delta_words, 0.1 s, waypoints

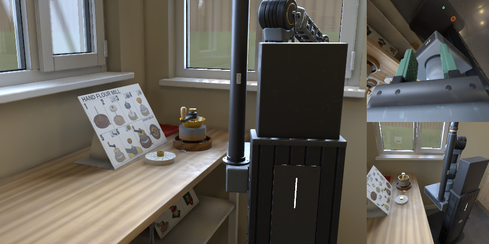R 502 232 1489, 1 100 -1, 70 -1 -72, 42. Base. Camera 1274, 0 22 97, 100 0 0

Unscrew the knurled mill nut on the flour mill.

R left 98 away 39 cw 8 B500500500
